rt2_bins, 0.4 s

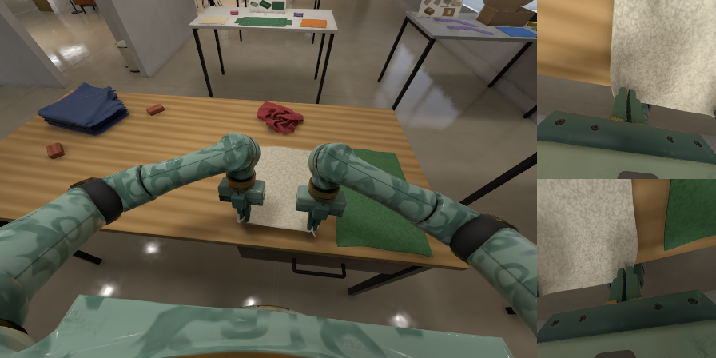R 352 -95 920, -24 2 -97, -6 -100 -1, 3. L 363 94 920, -25 -1 -97, -6 -100 2, 4. Base. Camera 122 6 1422, 60 5 -80, 8 -100 0

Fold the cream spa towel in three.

0 128 128 128 128 128 128 253 128 128 128 128 128 128 246 133 128 128
